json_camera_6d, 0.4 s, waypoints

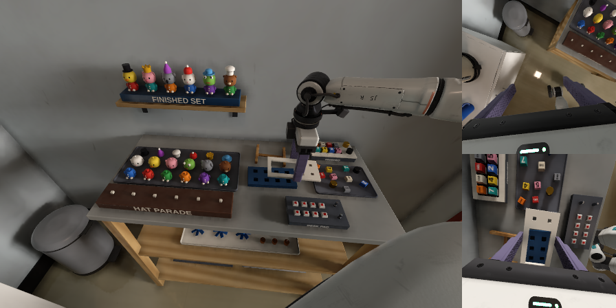R 206 40 626, 6 74 67, -13 68 -72, 84. L -475 47 253, 0 74 67, 88 -32 36, 128. Base. Head -29 42. Camera 516, 0 -74 -67
{"right": {"position": [0.206, 0.040, 0.626], "rotation": [0.990, 0.043, -0.138, -0.130, 0.677, -0.725], "gripper": 0.084}, "left": {"position": [-0.475, 0.047, 0.253], "rotation": [-0.481, -0.588, 0.650, 0.877, -0.324, 0.356], "gripper": 0.128}, "base": [0.000, 0.000, 0.000], "head": [-0.500, 0.736]}

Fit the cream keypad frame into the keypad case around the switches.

{"right": {"position": [0.238, 0.104, 0.557], "rotation": [0.993, 0.021, -0.113, -0.098, 0.670, -0.736], "gripper": 0.078}, "left": {"position": [-0.475, 0.047, 0.253], "rotation": [-0.481, -0.589, 0.650, 0.877, -0.323, 0.356], "gripper": 0.128}, "base": [0.000, 0.000, 0.000], "head": [-0.500, 0.736]}
